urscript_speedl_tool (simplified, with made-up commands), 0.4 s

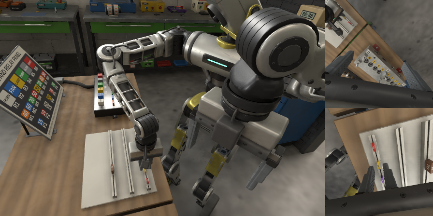R -18 598 401, 0 100 0, -96 0 -26, 20. L 123 267 198, 0 100 0, 75 0 -66, 110. Base. Camera 634, 5 62 78, 100 -8 0

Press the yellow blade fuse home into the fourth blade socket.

right: speedl(in_tool([0.003, -0.001, 0.043, 0.00, 0.00, 0.00]), a=5)
right: rq_move(208)
left: speedl(in_tool([0.000, 0.000, 0.000, 0.00, 0.00, 0.00]), a=5)
left: rq_move(0)
set_base([0.000, 0.000, 0.000])
